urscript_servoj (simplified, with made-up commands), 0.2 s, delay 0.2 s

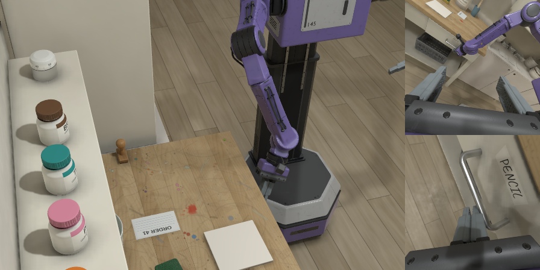R joints 98 29 23 89 43 52 82, 537 -370 22, 34 -43 -83, -21 -90 38, 5. L joints 133 37 27 101 44 -62 108, 496 80 364, -7 -92 -40, -90 -11 42, 94. Torso joints 786. Camera 1687 -931 1390, -72 22 -66, 28 96 1
right: servoj([1.7121, 0.5064, 0.3934, 1.5516, 0.7455, 0.9041, 1.4248])
right: rq_move(242)
left: servoj([2.3259, 0.6444, 0.4672, 1.7651, 0.7724, -1.0769, 1.8842])
left: rq_move(0)
set_torso([0.786])

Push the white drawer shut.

right: servoj([1.7050, 0.5322, 0.3837, 1.5224, 0.7515, 0.8744, 1.4070])
right: rq_move(232)
left: servoj([2.3220, 0.6361, 0.4718, 1.7601, 0.7743, -1.0743, 1.8870])
